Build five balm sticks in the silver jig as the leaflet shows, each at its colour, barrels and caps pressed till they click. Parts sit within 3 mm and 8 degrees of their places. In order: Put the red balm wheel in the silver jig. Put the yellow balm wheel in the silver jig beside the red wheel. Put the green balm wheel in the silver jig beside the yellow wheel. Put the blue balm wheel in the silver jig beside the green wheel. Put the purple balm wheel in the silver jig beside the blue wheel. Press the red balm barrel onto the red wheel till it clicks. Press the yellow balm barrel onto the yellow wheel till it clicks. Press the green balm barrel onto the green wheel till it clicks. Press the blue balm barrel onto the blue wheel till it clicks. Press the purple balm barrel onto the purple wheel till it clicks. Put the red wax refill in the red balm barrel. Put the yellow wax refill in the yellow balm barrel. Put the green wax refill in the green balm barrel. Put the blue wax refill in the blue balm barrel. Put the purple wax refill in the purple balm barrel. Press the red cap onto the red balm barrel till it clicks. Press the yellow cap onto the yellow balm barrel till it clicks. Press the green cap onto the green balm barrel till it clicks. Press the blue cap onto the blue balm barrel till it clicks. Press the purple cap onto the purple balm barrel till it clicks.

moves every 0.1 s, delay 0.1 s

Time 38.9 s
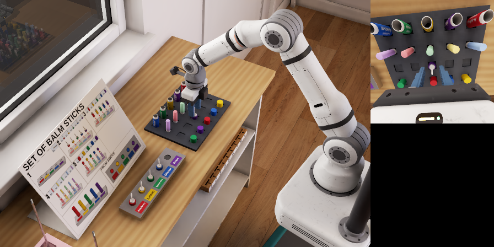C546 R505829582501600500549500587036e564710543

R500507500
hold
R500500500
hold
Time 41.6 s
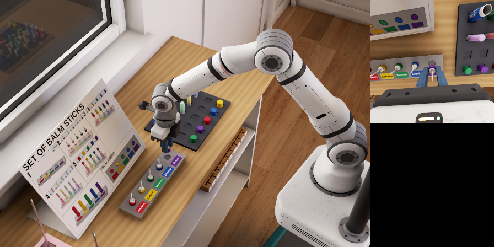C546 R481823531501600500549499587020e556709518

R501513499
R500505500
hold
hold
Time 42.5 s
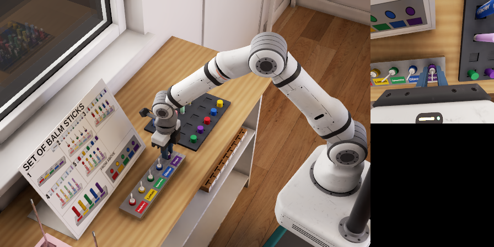C546 R481830531501600500549500587020e552712519

R501504500
hold
hold
R500500500
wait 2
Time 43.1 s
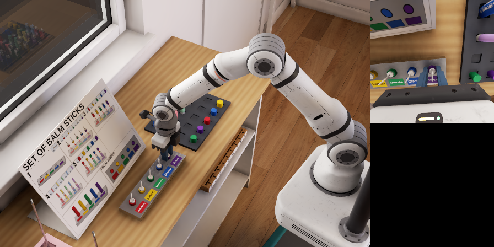C546 R481831531500600500549500587020e551713519

hold
R500500500500500500513
hold
hold
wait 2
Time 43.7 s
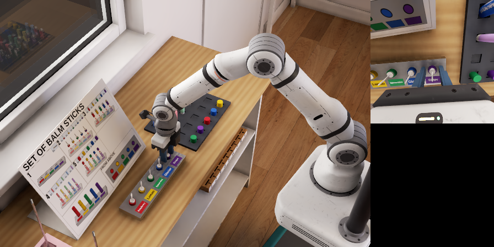C546 R481831531500600500549500587033e551713519

hold
R500490500500500500503
R500479500
R500465502
R501457506
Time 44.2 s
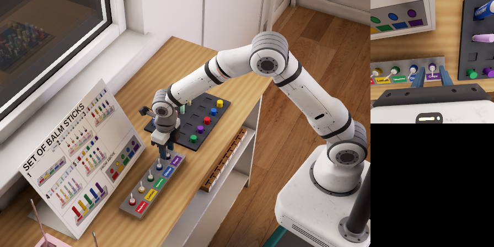C546 R481826531500600500549500587036e553711518

R504459521
R507467536
R508479548
R509488552
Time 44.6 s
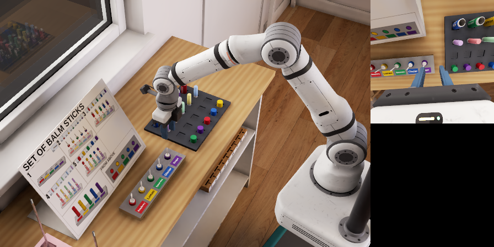C546 R483810542500600500549500587036e561706521

R510496554
R510499555
R509500555
R509499555
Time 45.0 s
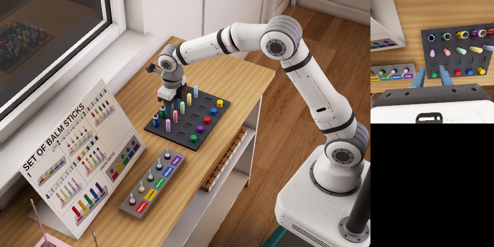C546 R487808565501600500549500587036e562707530

R510500554
R510500554
R510501554
R509501555
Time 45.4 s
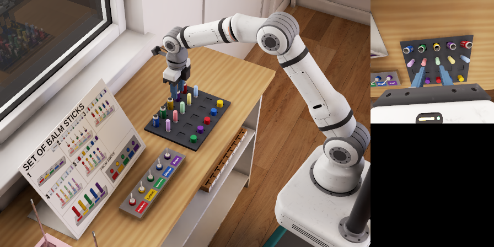C546 R490808585501600500549500587036e562711541

R510504555
R509507553
R508514545
R506520534
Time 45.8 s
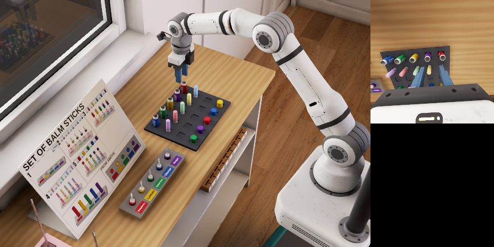C546 R494810611501600500549500587036e561719553

R504523519
R501522507
R500516500
R500509499
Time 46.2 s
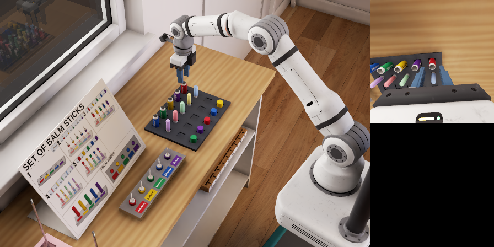C546 R495819618501600500549500587036e560726560

R500503500
hold
R500500500
hold
hold
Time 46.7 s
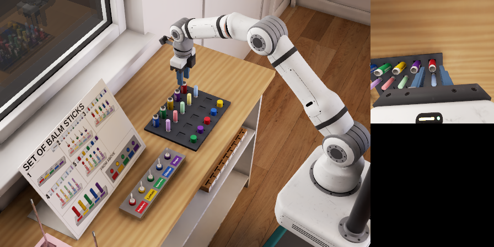C546 R495821618501600500549499587036e559727560

hold
R501505500
R502511499
R502516499
R501516500
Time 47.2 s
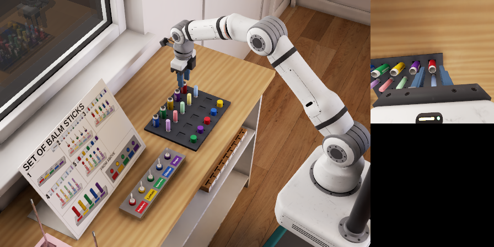C546 R495824618501600500549499587036e559727561

R500513500
R500509500
R500504500
R500501500
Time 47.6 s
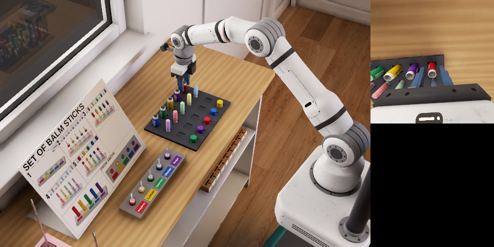C546 R496829618501600500549499587036e558730562

hold
hold
R500500500500500500464
hold
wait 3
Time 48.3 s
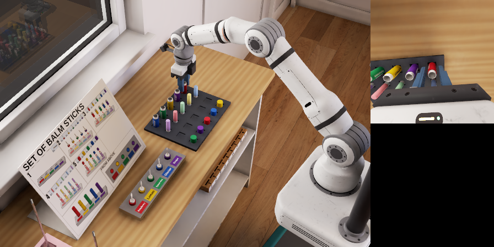C546 R495829618501600500549499587027e558730562

hold
hold
hold
R500489500
R500478499
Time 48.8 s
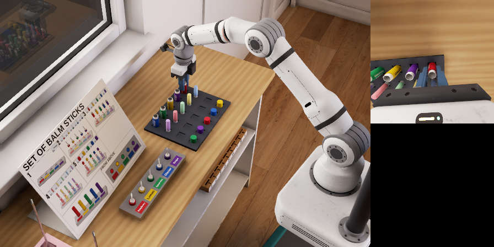C546 R496829618501600500549499587021e558730562

R499464494
R496458486
R491462472
R487473459
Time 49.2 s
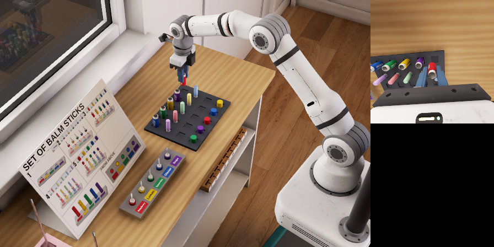C546 R495816615501600500549499587021e560724558

R484485450
R483491447
R483495446
R483495446
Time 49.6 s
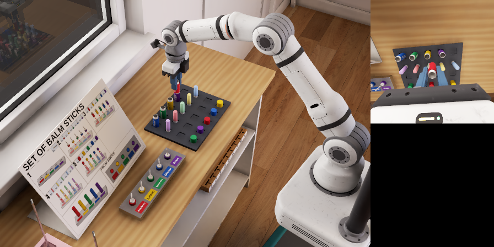C546 R488808593501600501549499587021e560716547

R483495447
R484495447
R484495447
R483495447
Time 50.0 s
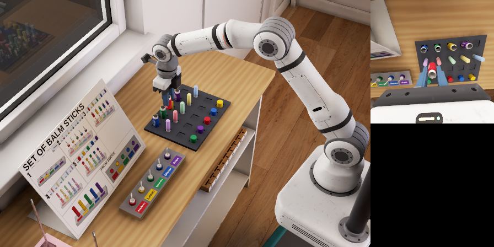C546 R481806570501600501549499587021e559711536

R483495447
R483494447
R483494447
R483495447
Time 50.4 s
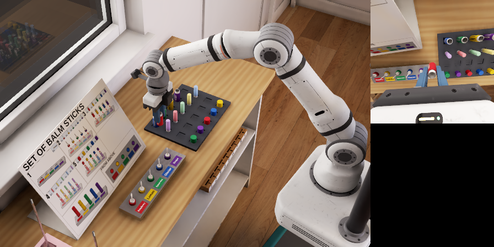C546 R474804548501600501549499587021e557709525

R483495447
R483495447
R483495447
R483495447
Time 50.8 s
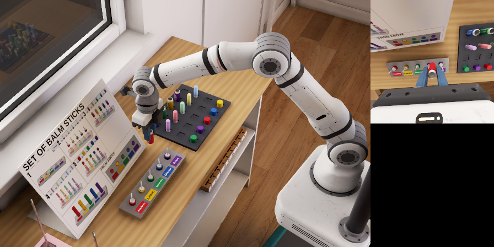C546 R468802525501600500549499587021e554710516

R483495447
R483495446
R482496446
R483499448
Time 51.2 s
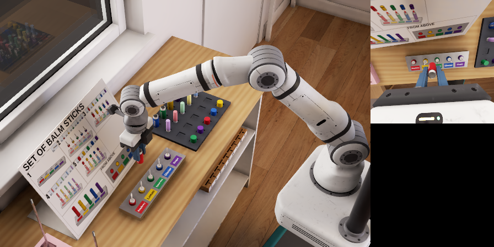C546 R461800502501600500549499587021e550713506

R486508455
R488517464
R493524479
R498525492
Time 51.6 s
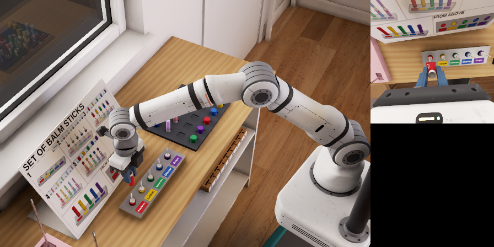C546 R456803486501600500549499587021e544719497

R500519499
R500511500
R500505500
hold
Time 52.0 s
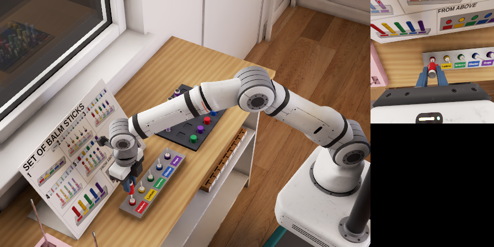C546 R455811484501600500549500587021e542722496

hold
hold
R501507500
R501514501
R500518501
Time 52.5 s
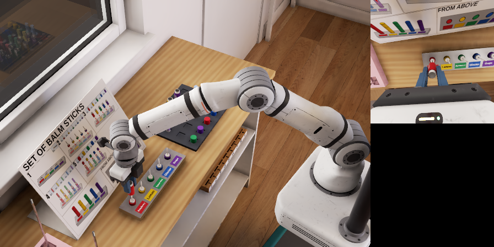C546 R455814484500600500549500587021e542723496

R500517500
R500515500
R501513500
R500513500
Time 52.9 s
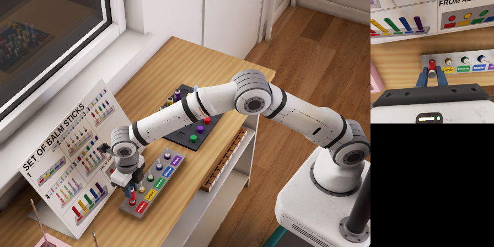C546 R455820484500600500549500587021e540725496

R501515500500500500500
R500518500
R500515500
R501510500
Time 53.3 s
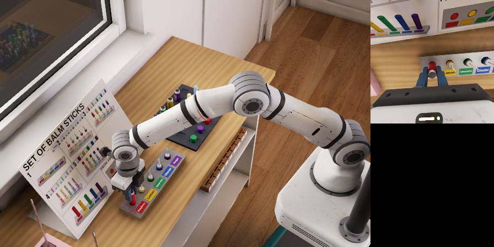C546 R455824484500600500549500587021e539726496

R501507500
R501504500
R500501500
R500500500
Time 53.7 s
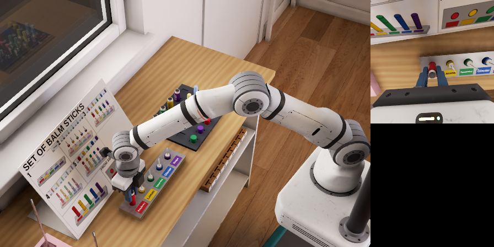C546 R455824484500600500549500587021e539726496

hold
hold
R501500500500500500512
hold
hold
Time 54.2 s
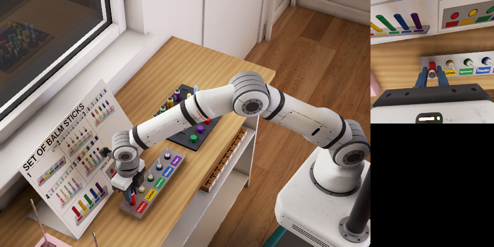C546 R455824484500600500549500587028e539726496

hold
hold
R500500500
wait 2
R500489500500500500503
R500477500
